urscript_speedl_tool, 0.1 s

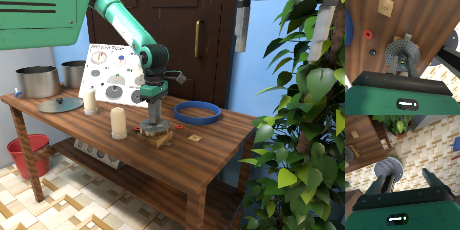R 166 49 393, 1 100 0, 70 -1 -71, 110. L -56 329 741, 0 100 -1, -42 0 -91, 27. Camera 1167, 1 39 92, 100 -1 0

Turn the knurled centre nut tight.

speedl(in_tool([0.000, 0.000, 0.000, 0.00, 0.00, 0.00]), a=5) # right
rq_move(0) # right
speedl(in_tool([-0.001, -0.014, 0.001, -0.07, -0.02, 0.09]), a=5) # left
rq_move(255) # left
